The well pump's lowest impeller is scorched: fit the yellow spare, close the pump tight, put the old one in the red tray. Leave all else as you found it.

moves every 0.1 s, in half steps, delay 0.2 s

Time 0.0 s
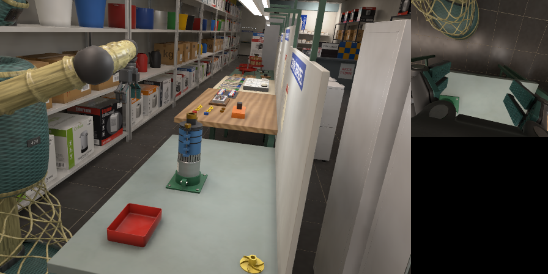C519 R417589616500600499535501594112e416536496

hold
B505500500
B518500500
B533500500
B544500500
B546500500
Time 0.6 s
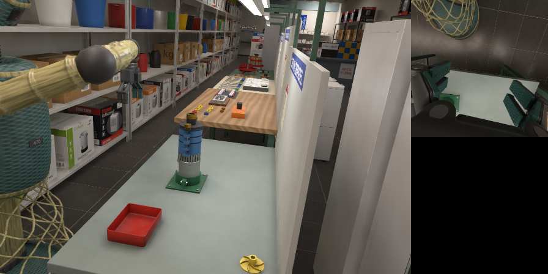C519 R421589615501600499535501594112e419536495

B540500500
B527500500
B512500500
hold
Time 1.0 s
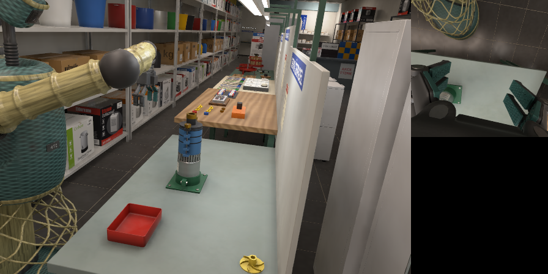C519 R440590608500600499535501594112e437536488

hold
hold
hold
hold
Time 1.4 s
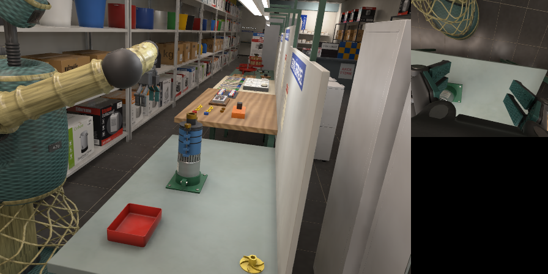C519 R440589608500600499535501594112e440536487

R500498500500502500460
R511496492500512500460
R523492483500524500460
R540484470500546500500
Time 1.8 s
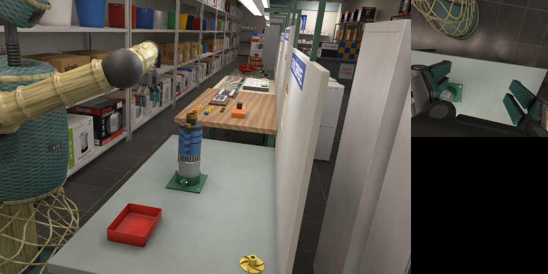C519 R441589608500600499536501593104e440536487

R559476457500566500500
R572472449500580500500
R577470445500586500500
R577470445500586500500
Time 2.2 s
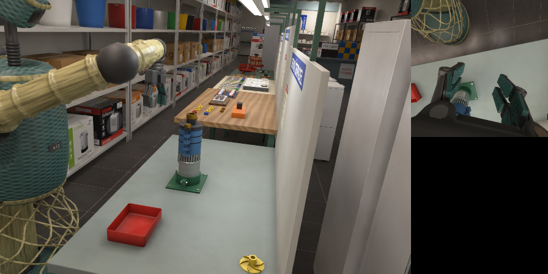C519 R451585600500600499570500571071e438532482

R577470445500586500500
R580472444498586499500
R579472446498586499500
R577472445499586497500
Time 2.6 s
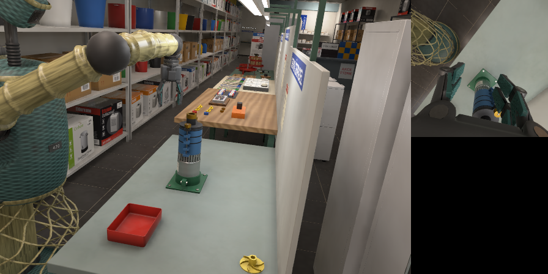C519 R469579588499600500599501513071e434525473

R577472445499586497500
R573474447500582500500
R567478455500574500500
R549484466499554497500
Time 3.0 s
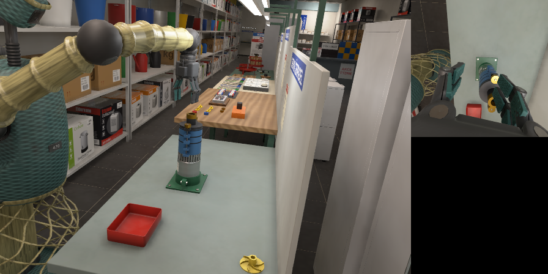C519 R486572575500600499586500449071e429518470

R531488478499534497500
R512494491
R503500499498504499500
hold
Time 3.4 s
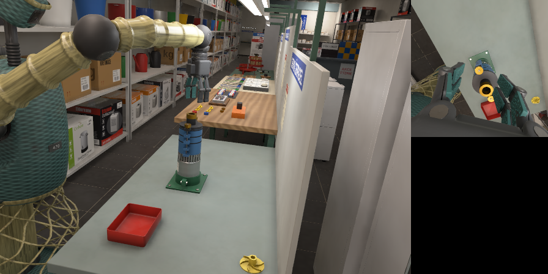C519 R495569568500600500562500422071e427515469

hold
R501516503500498500463
R505536507
R506564510
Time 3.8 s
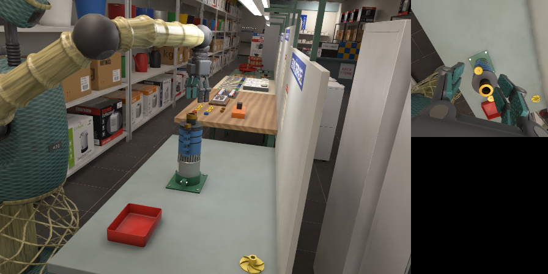C519 R495569569501600499562499421071e427514470

R504580509
R503568504
R502544501
R500520500
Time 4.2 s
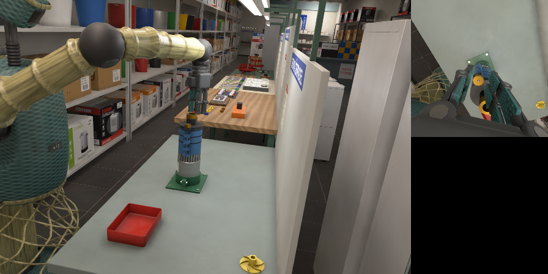C519 R497584570500600499562499422034e430519470

R499506502500502500481
hold
R500500500
hold
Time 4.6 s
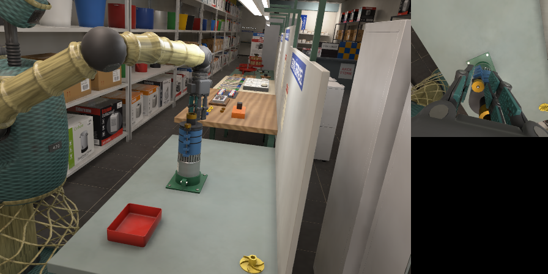C519 R497588570500600499561499421029e432522470

R496500503500492500500
R493500505500460500500
R491500508502426501500
R489500508502412501500
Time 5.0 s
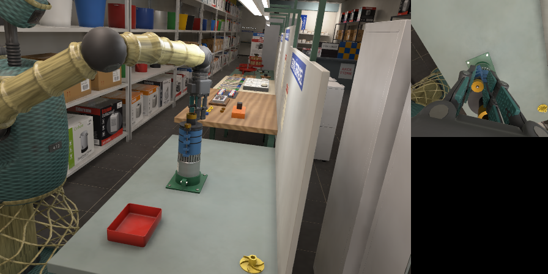C519 R497588570500600499566499425025e432522470

R487500507502414501500
R491500504502446501500
R495500504502482501510
R504500509502496501505
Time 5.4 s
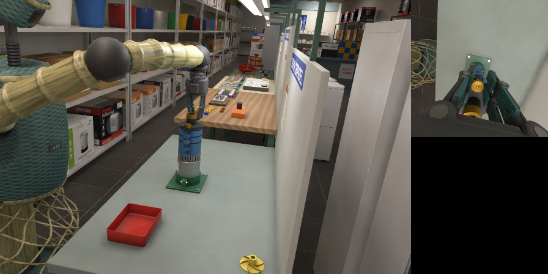C519 R495588571501600499597499476025e435528467

R514500508
R507500476
R493500448
R482498455
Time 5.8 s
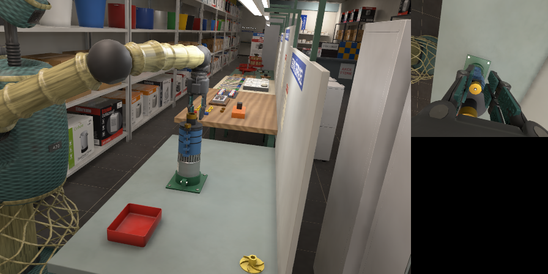C519 R496588573500600499598500480031e436530468

R475498491
R487500536
R502500561
R514500545
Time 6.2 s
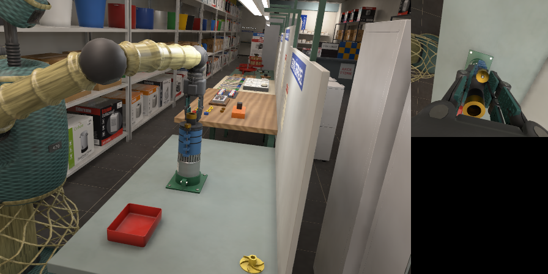C519 R493588566501600500598499479031e434529460

R517500514
R510500466
R494500441
R482500455
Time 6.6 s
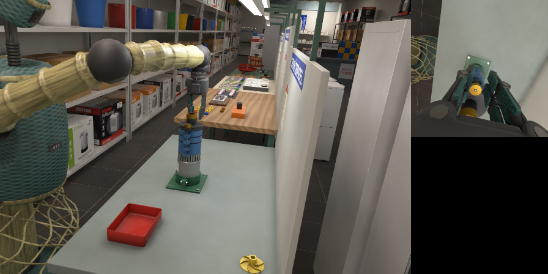C519 R496588573500600499598500480031e436530469

R474500492
R487500536
R502500561
R513500546
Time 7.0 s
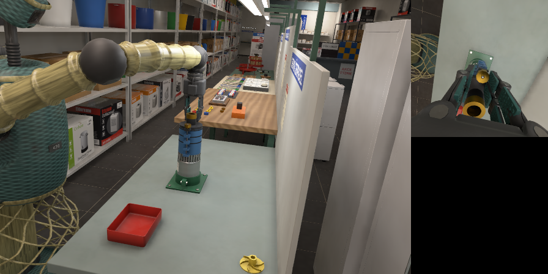C519 R493588566501600500598499479032e434529460

R517500514
R510500466
R494500441
R482498455
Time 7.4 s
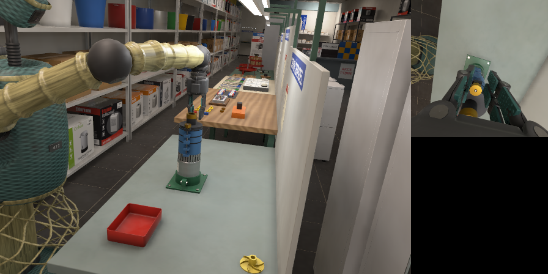C519 R496588573500600499598499480030e436530469

R474498492
R488500537
R502500561
R513500546
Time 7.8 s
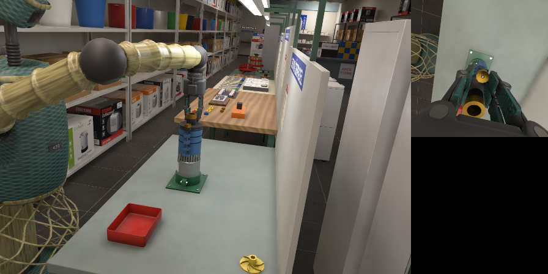C519 R493588566501600500598499479031e434529460

R517500514
R510500466
R494500441
R482500455
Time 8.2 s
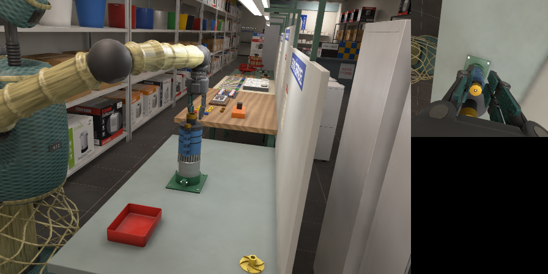C519 R496588573500600499598500480031e436530469

R474500492
R488500537
R502500561
R513500546
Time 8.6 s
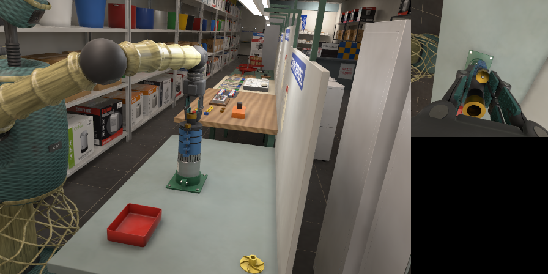C519 R493588566501600500598499479031e434529460

R517500514
R509500468
R494500441
R482500455
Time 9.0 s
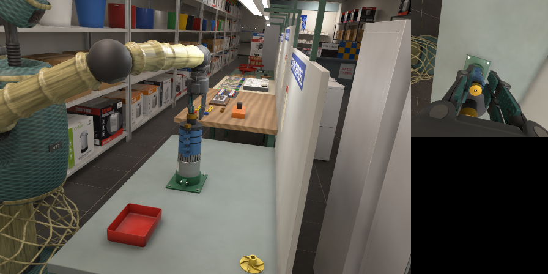C519 R496588573500600499598500480031e436530469

R474500492
R488498537
R502498561
R506500547
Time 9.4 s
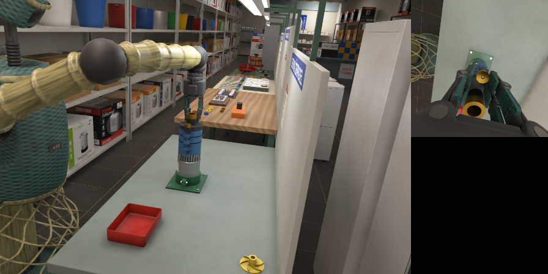C519 R493588566501600500598499479031e434529460

R505500519
R503500502
hold
hold
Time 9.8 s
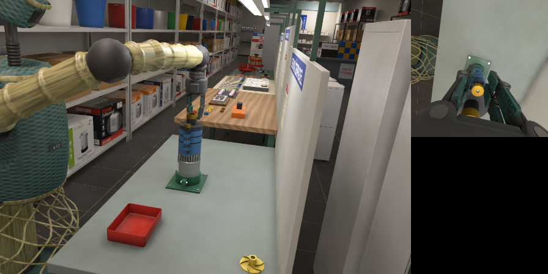C519 R495588573501600499598499480030e435529468

hold
R507500499
R513500493
R504500468
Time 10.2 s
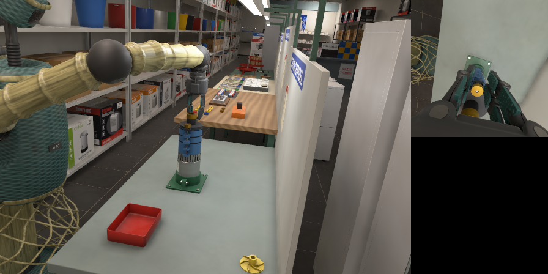C519 R495588573500600500598500480030e436530468

R491498442
R482498451
R475498491
R488498537
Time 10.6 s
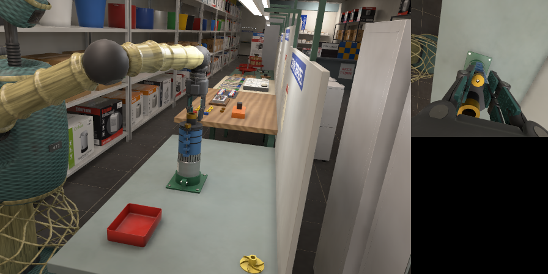C519 R494588566500600500598500479030e435530463

R505500560497500501500
R514500545
R518500513
R510500466
